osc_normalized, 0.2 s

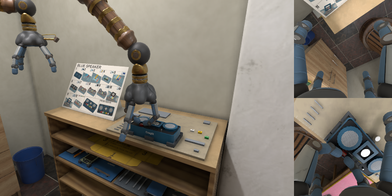R 550 -297 65, 6 -1 -100, -22 -98 0, 14, tips 0 -16 162, 127 0 171, 0 17 162, -130 0 170. L 609 297 261, 0 0 -100, 0 -100 0, 195, tips 0 110 179, 110 0 179, 0 -110 179, -110 0 179. Camera -52 -509 373, 91 29 -29, 30 -95 1

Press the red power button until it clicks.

[0.000, 0.000, 0.000, 0.000, 0.000, 0.000, 0.85, 0.000, -0.003, 0.006, 0.039, 0.000, -0.033, 0.000, 0.001, 0.006, -0.038, 0.000, -0.033, 0.000, 0.000, 0.000, 0.000, 0.000, 0.000, -1.00, 0.000, 0.000, 0.000, 0.000, 0.000, 0.000, 0.000, 0.000, 0.000, 0.000, 0.000, 0.000]
